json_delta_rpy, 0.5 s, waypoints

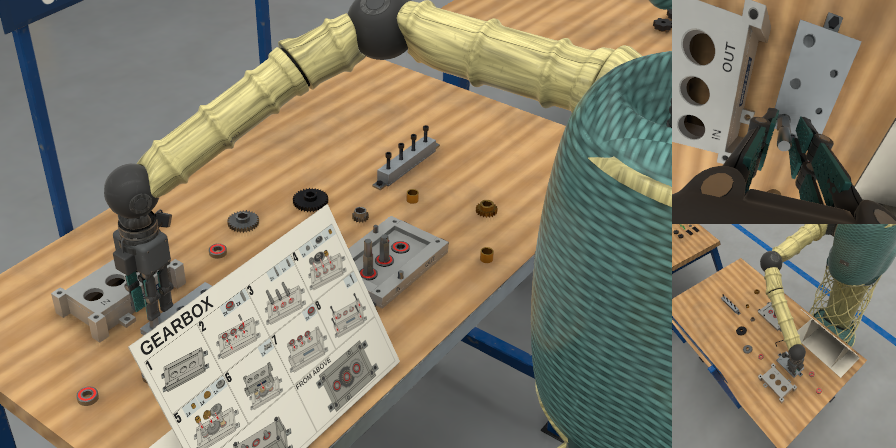R 841 113 74, 0 0 -100, -99 15 0, 26. Base. Camera -147 1079 1242, 43 -68 -60, -85 -52 -2

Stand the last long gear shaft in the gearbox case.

{"arm": {"position": {"x": 0.1, "y": -0.8, "z": -7.9}, "rotation": {"roll": 0.1, "pitch": -0.2, "yaw": 0.0}}, "base": {"forward": -0.1, "left": 0.0, "turn_left": 0.0}}
